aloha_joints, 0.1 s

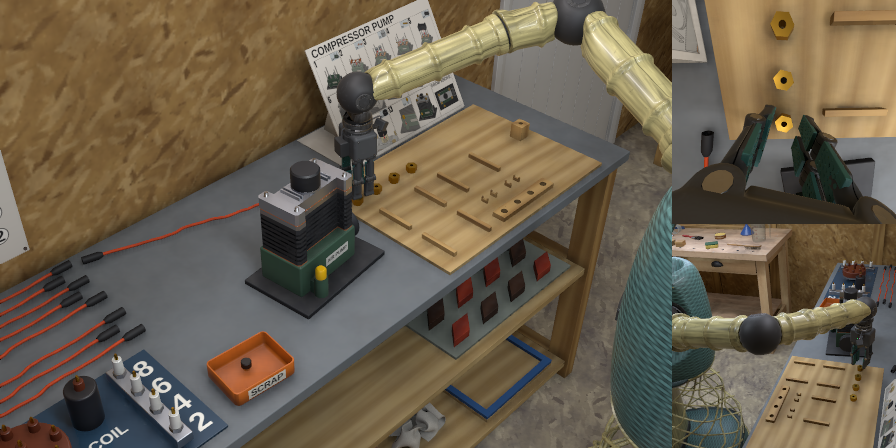R joints 113 38 60 91 -72 -76 -8, 820 -199 61, -1 0 -100, -82 57 0, 34. Torso joints 502. Camera 92 1217 1197, 38 -69 -62, -88 -48 -1
[1.973, 0.656, 1.055, 1.593, -1.248, -1.322, -0.146, 0.30, 0.502]

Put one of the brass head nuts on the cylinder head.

[1.970, 0.655, 1.053, 1.592, -1.250, -1.318, -0.151, 0.30, 0.502]
